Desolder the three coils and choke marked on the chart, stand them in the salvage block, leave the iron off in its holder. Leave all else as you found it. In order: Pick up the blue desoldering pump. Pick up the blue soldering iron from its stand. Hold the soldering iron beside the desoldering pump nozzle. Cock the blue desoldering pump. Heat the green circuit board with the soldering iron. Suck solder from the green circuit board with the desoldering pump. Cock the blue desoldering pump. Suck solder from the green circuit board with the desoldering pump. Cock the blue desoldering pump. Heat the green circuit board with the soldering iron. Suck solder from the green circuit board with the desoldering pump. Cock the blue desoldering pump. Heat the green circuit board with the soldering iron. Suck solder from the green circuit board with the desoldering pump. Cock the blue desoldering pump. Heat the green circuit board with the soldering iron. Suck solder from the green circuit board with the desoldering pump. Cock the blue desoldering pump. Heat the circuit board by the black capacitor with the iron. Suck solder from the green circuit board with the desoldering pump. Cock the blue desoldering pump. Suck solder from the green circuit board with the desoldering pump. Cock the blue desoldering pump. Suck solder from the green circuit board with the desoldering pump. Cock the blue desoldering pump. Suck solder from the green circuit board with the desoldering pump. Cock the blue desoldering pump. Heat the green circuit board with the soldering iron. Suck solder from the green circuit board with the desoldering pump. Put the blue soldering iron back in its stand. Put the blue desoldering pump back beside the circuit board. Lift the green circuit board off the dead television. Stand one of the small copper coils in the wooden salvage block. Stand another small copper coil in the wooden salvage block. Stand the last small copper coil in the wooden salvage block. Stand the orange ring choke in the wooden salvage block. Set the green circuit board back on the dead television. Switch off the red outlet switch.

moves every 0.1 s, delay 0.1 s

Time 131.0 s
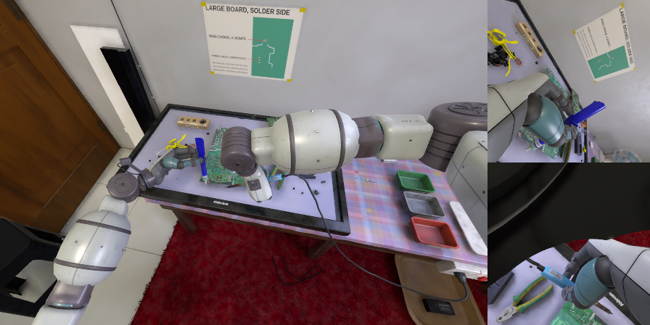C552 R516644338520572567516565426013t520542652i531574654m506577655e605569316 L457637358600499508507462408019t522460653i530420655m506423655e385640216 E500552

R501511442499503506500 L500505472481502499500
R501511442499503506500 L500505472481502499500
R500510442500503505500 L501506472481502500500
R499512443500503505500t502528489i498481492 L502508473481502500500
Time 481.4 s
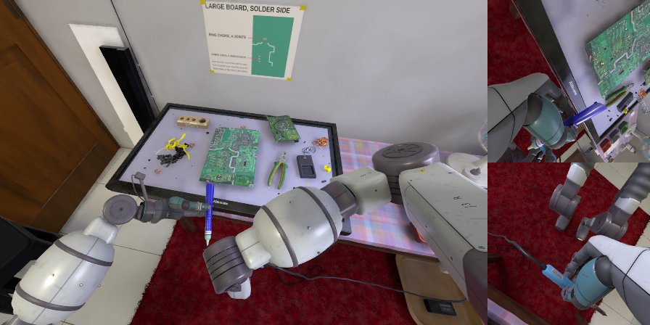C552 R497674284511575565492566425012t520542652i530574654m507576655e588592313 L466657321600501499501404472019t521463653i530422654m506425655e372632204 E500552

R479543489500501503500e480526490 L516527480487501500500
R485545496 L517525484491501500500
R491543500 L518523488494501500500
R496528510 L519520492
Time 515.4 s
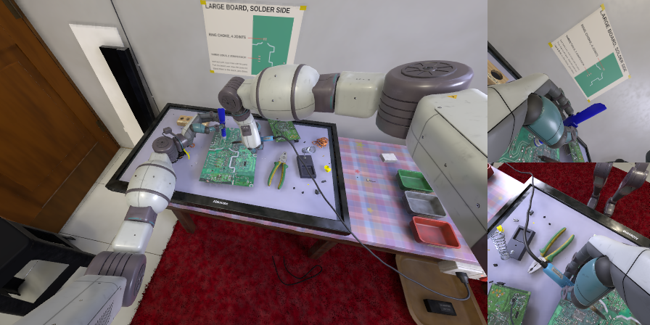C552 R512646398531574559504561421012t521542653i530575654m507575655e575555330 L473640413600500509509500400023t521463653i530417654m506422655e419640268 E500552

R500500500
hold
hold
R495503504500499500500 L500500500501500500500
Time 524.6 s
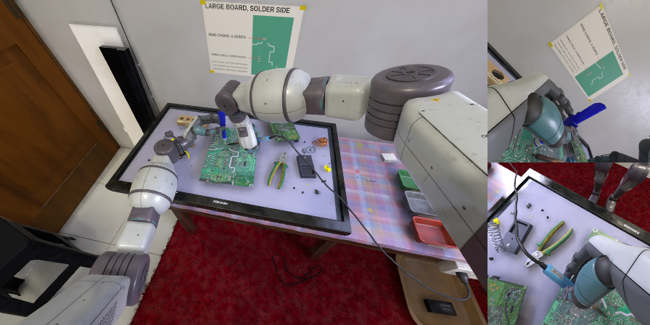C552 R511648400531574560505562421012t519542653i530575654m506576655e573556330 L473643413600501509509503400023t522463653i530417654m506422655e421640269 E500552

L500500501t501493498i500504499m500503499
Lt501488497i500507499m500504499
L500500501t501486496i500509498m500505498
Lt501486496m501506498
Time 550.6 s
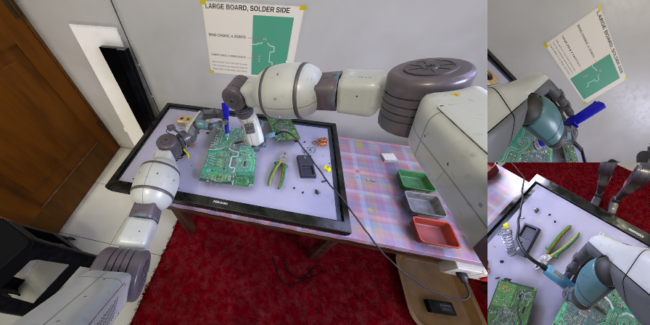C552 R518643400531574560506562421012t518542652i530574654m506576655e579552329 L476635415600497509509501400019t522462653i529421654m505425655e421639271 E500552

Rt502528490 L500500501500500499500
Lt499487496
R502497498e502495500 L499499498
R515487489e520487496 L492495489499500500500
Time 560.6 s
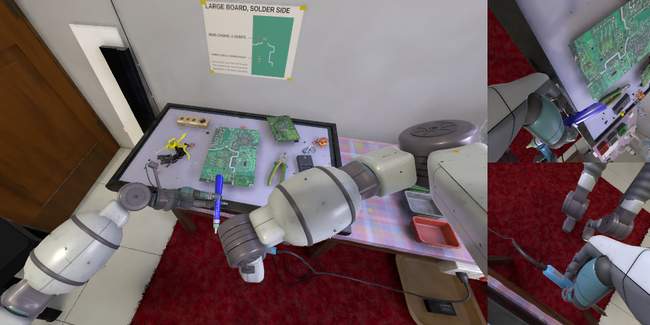C552 R512661295517576563495564424012t519542653i528574654m506575654e601571317 L472652333600502500502407464023t522463653i530416654m506422655e364624220 E500552

R519467531499501495500 L489476520519499500500
R514477541500501496500 L491479522519499500500
R509484550500501496500 L493481526520498500500m500503499
R506489555500500497500 L498485533519498500500
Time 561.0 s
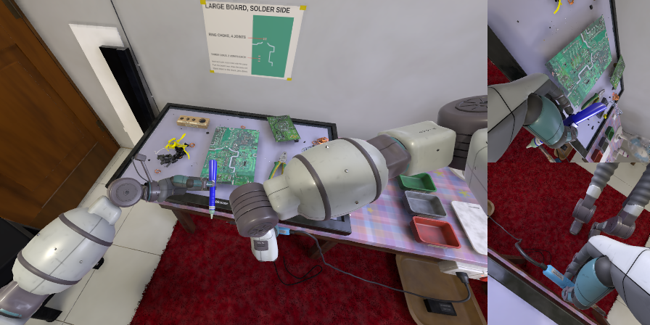C552 R519649308521576562498564423012t519542653i528574654m506575654e608559317 L468643341600503501503420440023t522463653i530416654m506422655e365625220 E500552

R504491557500500497500e500480504 L501487542518498500500
R504493557500500497500e499483504 L504491549518498500500
R504493558e495484505 L506494551518498500500
R504493557500500498500e494487505 L507495552518498500500
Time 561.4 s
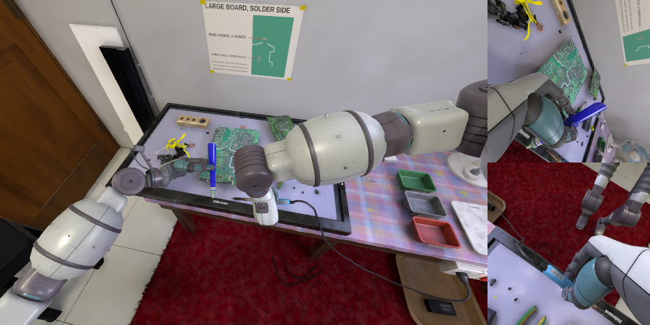C552 R521645331524575561501563422012t519542653i528574654m506575654e608553318 L468638359600503504505439421023t522463653i530416654m506422655e374632230 E500552

R504492557500500498500e491488506 L507495552518498500500
R503492557500500497500e489490507 L507495552518498500500
R504492557e488492507 L507496552517498500500
R504492557500500498500e485494508 L507496552517497500500
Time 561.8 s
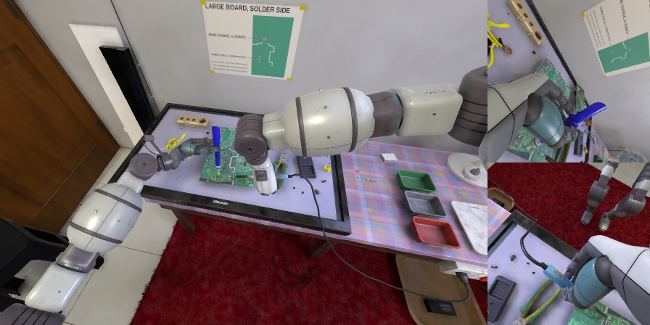C552 R523642354527575560502562422012t519542653i528574654m506575654e604549321 L471636380600502505505460408023t522463653i530416654m506422655e388637244 E500552

R504492557501500497500e484494508 L507495552518497501500
R503492556501499497500e481495509 L508495552518497501500
R503493556501499498500e480496509 L508495551518498500500
R500496552500500498500e476498510 L507500546516498500500
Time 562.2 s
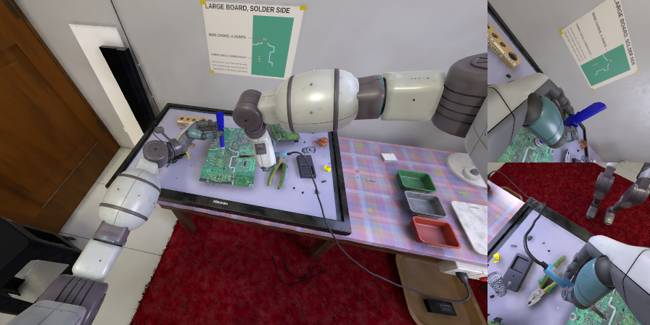C552 R525639377530574560504562421012t520541653i528574654m506574654e596547324 L474634401600501508508484402023t522463653i530416654m506422655e406640260 E500552

R496500547500500498500e473501510 L506504539513498501500
R488506536e470506510 L503511524508498501500
R482512525501499499500 L501516510503499500500
R477517518 L500515501
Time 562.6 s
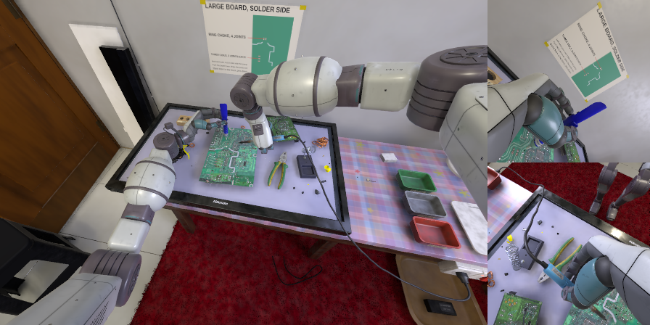C552 R522640394531575559505561421012t520541653i528574654m506574654e584549328 L475637414600500509509500400023t522463653i530416654m506422655e418639270 E500552

R476518515
R483512510
hold
hold
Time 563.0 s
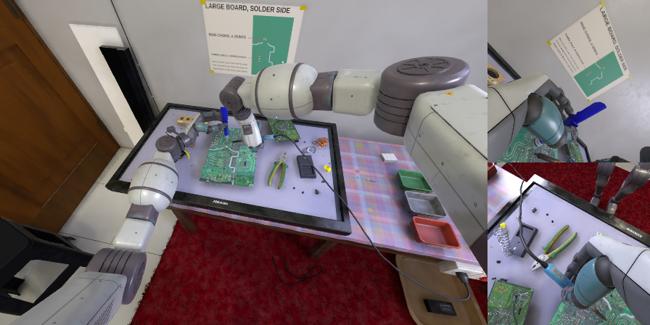C552 R515646400532574559506561421012t520542653i528575654m506574654e576553330 L476640414600500509509500400023t522463653i530416654m506422655e419639270 E500552

hold
Rt503530488i501481493
hold
hold
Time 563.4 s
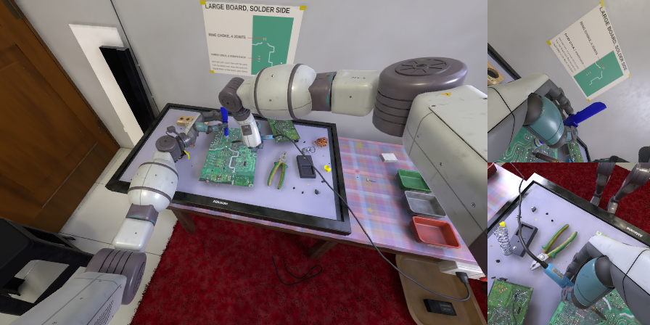C552 R515646400531574560506561421012t520542653i529574654m506574654e576553330 L476639414600500509509500400023t522463653i530416654m506422655e418639270 E500552

R500500500
R498501501
R495504505 L501500500501500500500
R492506507 L502501500502500501500
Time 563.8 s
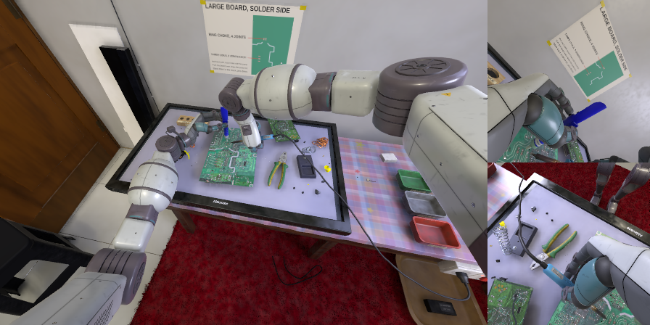C552 R514646400531574560506561421012t520542653i530574654m506575654e575554330 L476639414600500509509500400023t522463653i530416654m506422655e418639270 E500552

R493506505 L502502500502500501500
R497505502501500500500 L502502499502500501500
R499504500 L502501499502500501500
L503501499502500501500
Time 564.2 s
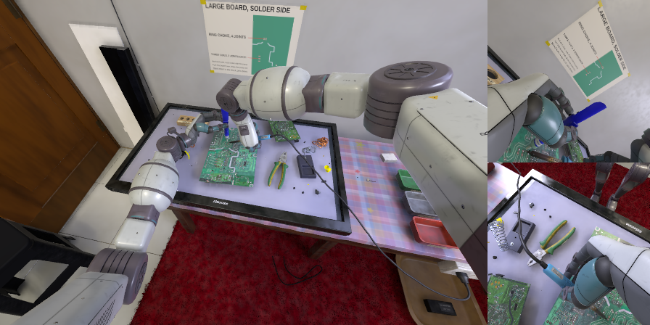C552 R512648402532573560506562422012t520542653i530574654m506574654e572555330 L476640414600501509509503400023t522463653i530416654m506422655e420639270 E500552

R500501499 L502501499502500500500
R500501499 L502502499502500500500
hold
hold
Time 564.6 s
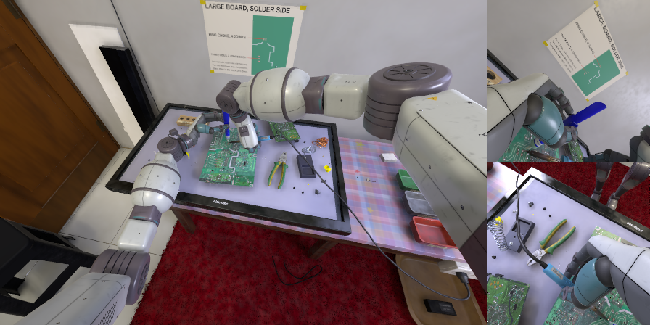C552 R512649402531573560506562422012t520542653i530575654m506574654e572556330 L477641413600501509509506401023t522463653i530416654m506422655e421640269 E500552

Lt499497499
hold
hold
Rt502529488
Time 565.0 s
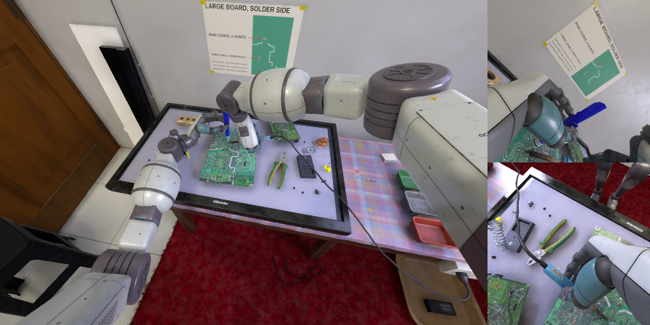C552 R512649402531573560506562422012t520542653i530575654m506574654e572556330 L477641413600502509509506401023t521463653i530417654m506422655e421640270 E500552

hold
hold
hold
hold
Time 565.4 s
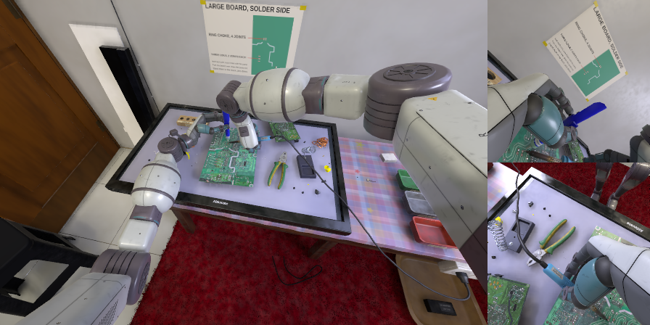C552 R512649402531573560506562422012t520542653i530575654m506574654e572556330 L477641413600502509509506401023t521463653i530417654m505422655e421640270 E500552

hold
hold
hold
hold
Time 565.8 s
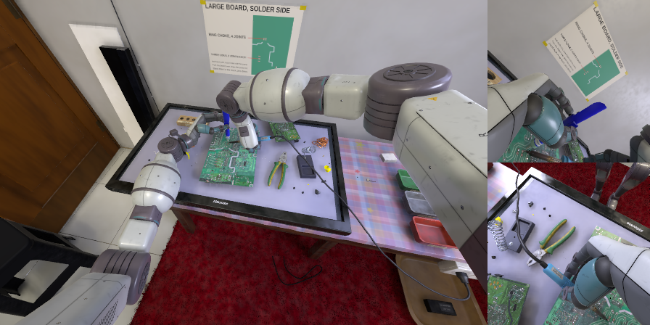C552 R512649402531573560506562422012t520542653i530575654m506574654e572556330 L477641413600502509509506401023t521463653i530417654m505422655e421640270 E500552

hold
hold
hold
L499500500
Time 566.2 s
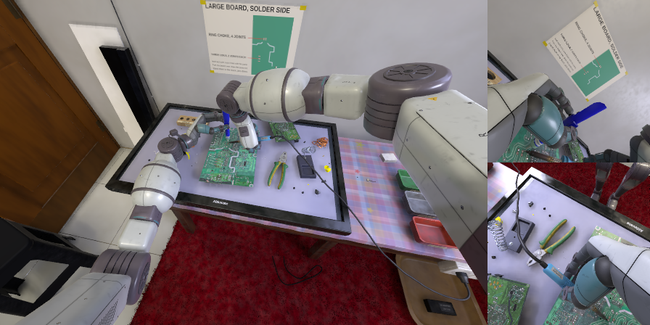C552 R512649402531573560506562422012t520542653i530575654m506574654e572556330 L477641413600502509509506401023t521463653i530417654m505422655e421640270 E500552

hold
hold
hold
hold
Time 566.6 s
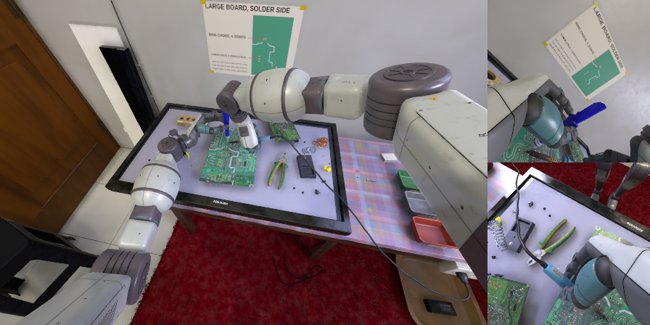C552 R512649402531573560506562422012t520542652i530575654m506574654e572556330 L477641413600502509509506401023t521463653i530417654m505422655e421640270 E500552

hold
Rt501529488m501491496
hold
hold
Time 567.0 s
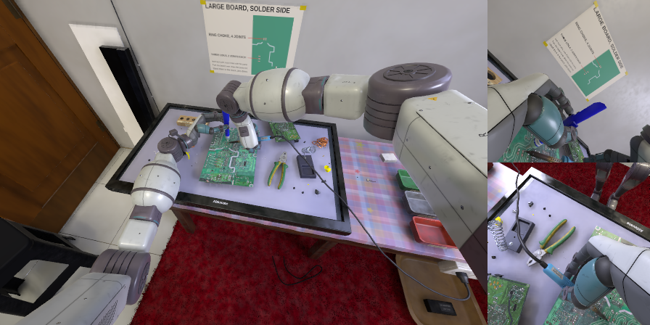C552 R512649402531573560506562422012t520542652i530575654m506574654e572556330 L477641413600502509509506401023t521463653i530417654m505422655e421640270 E500552

L500501500
hold
hold
R500500499499500500500
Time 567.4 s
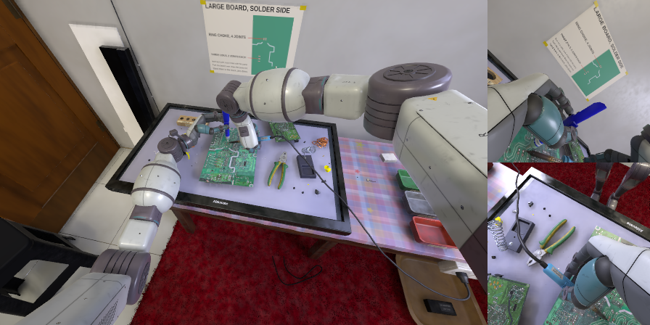C552 R512649402531573560506562422012t520542652i530575654m506575654e572556330 L477641413600502509509506401023t521463653i530417654m505422655e421640270 E500552

hold
hold
hold
hold
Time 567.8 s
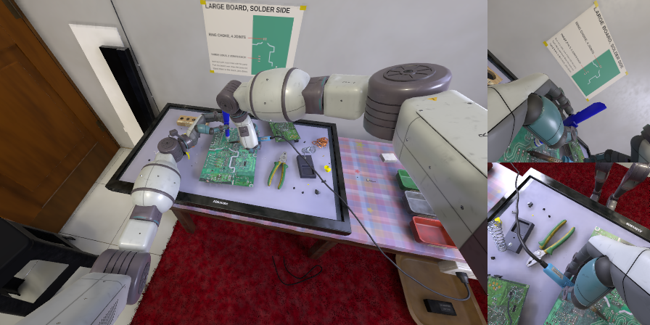C552 R512649401531574560505561421012t520542652i530575654m506575654e572556330 L477641413600502509509506401023t521463653i530417654m505422655e421640270 E500552

hold
hold
hold
hold
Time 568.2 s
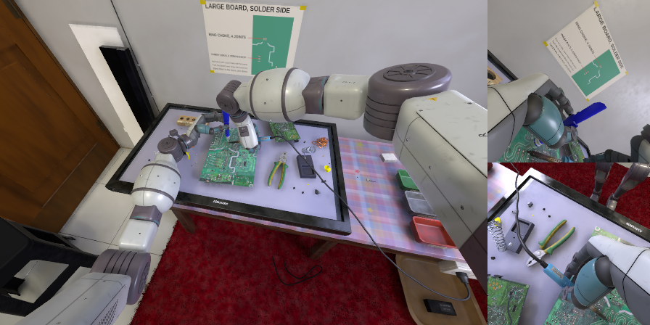C552 R512649402531574560505561421012t520542652i530575654m506575654e572556330 L477641413600502509509506401023t521463653i530417654m505422655e421640270 E500552

hold
hold
hold
hold
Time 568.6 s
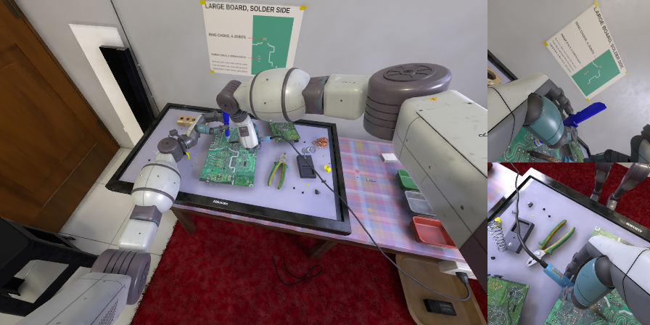C552 R512649402531574560505562421012t520542652i530575654m506575654e572556330 L477641413600502509509506401023t521463653i530417654m505422655e421640270 E500552

hold
hold
hold
Rt500529489i499480492
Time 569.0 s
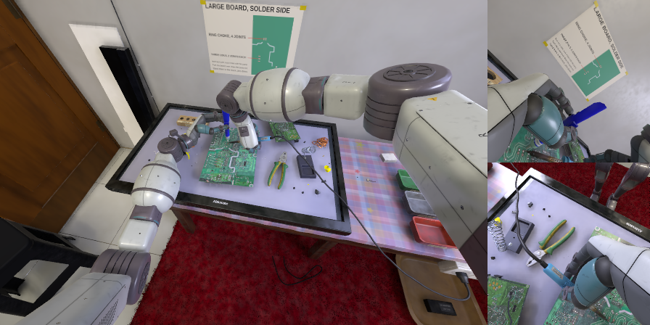C552 R512649402531574560505562421012t520542652i530575654m506575654e572556330 L477641413600502509509506401023t521463653i530417654m505422655e421640270 E500552

L500501500
hold
hold
hold
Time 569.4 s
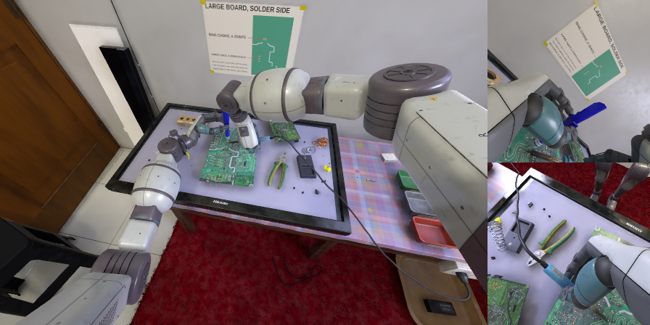C552 R512649401531574560505561421012t519542653i528575654m506574654e572556330 L477641413600502509509506401023t521463653i530417654m505422655e421640270 E500552

hold
hold
hold
hold
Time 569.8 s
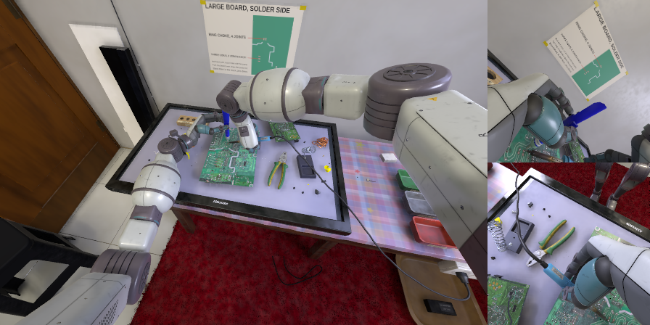C552 R512649402531574560505561421012t519542653i528575654m506575654e572556330 L477641413600502509509506401023t521463653i530417654m505422655e421640270 E500552

hold
hold
hold
hold
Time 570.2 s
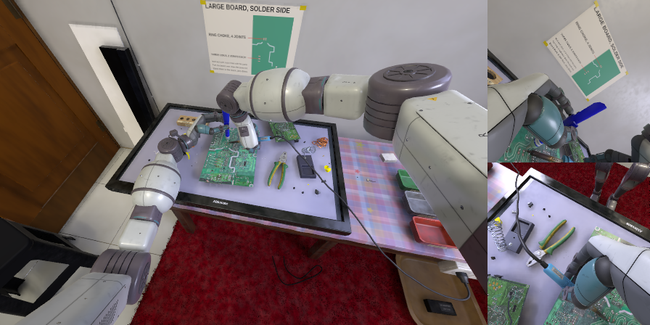C552 R512649402531574560505561421012t519542653i528575654m506575654e572556330 L477641413600502509509506401023t521463653i530417654m505422655e421640270 E500552

hold
hold
hold
hold
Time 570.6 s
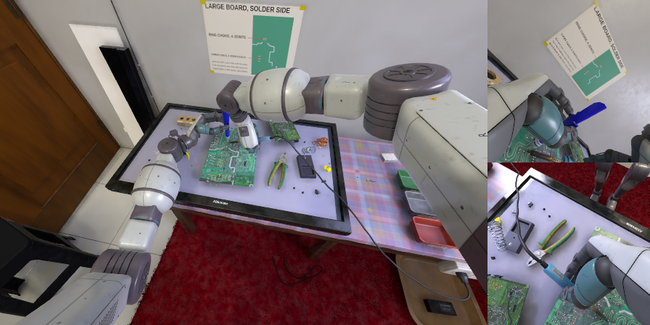C552 R512649402531574560505561421012t519542653i528575654m506574654e572556330 L477641413600502509509506401023t521463653i530417654m505422655e421640270 E500552

hold
L499500500
hold
hold
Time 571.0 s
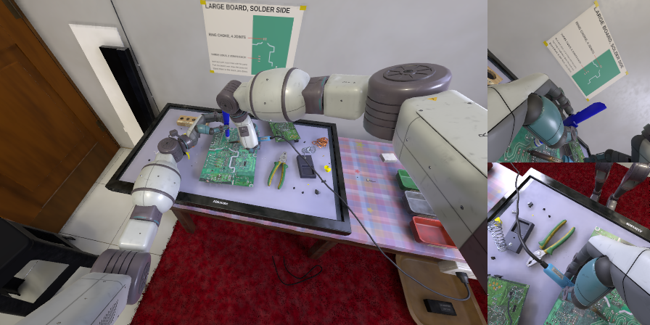C552 R512649402531574560505561421012t519542653i528575654m506574654e572556330 L477641413600502509509506401023t521463653i530417654m505422655e421640270 E500552

hold
hold
hold
hold
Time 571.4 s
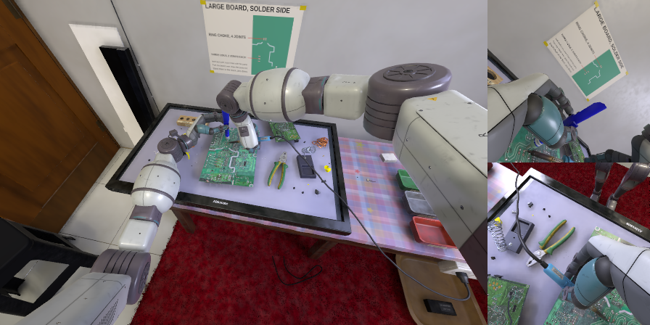C552 R512649402531574560505561421012t519542653i528575654m506574654e572556330 L477641413600502509509506401023t521463653i530417654m505422655e421640270 E500552

hold
hold
R504498499 L501503499
R507497498 L501506499
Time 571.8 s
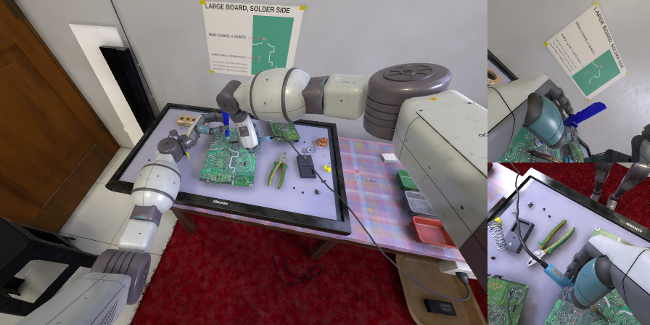C552 R512649402531574560505561421012t519542653i528575654m506574654e572556330 L477641413600502509509506401023t521463653i530417654m505422655e421640270 E500552

R507497499
hold
L500500500
hold
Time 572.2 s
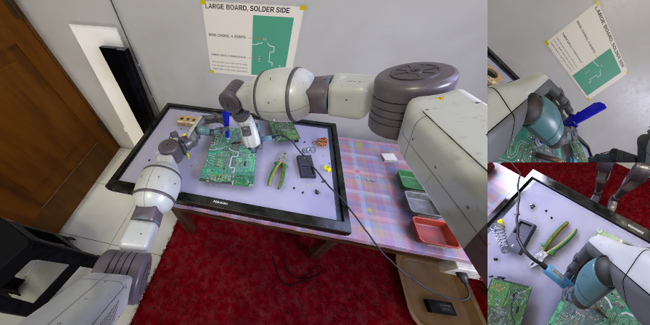C552 R514648401531574560505561421012t519542653i528574654m506575654e574555330 L477643413600502509509506401023t521463653i530417654m505422655e422640270 E500552

hold
Lt501493499i500504499m500504498
L499500501t501488498i500507499m501506498
Lt501486496i500508498m501506497
